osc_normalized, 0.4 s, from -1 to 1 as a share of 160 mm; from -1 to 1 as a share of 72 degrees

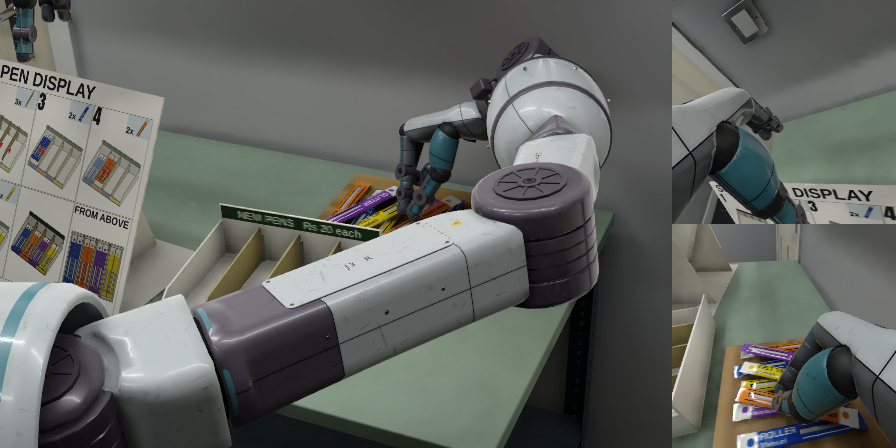R 775 -481 58, -37 33 -87, 70 71 -2, 0, tips 21 46 154, 26 62 154, 8 54 91. L 783 6 321, 0 0 -100, -100 0 0, 119, tips 22 14 152, 30 -130 154, 6 -130 154. Base. Camera -589 -543 852, 85 10 -52, 9 -99 -5

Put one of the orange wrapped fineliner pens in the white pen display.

[0.000, -0.002, -0.048, 0.000, 0.000, -0.003, 1.00, 0.000, 0.000, 0.000, 0.000, 0.000, 0.000, 0.000, 0.000, 0.000, 0.000, 0.000, 0.000, 0.000, 0.000, 0.000, -1.00, 0.000, 0.000, 0.000, 0.000, 0.000, 0.000, 0.000, 0.000, 0.000, 0.000, 0.000, 0.000]
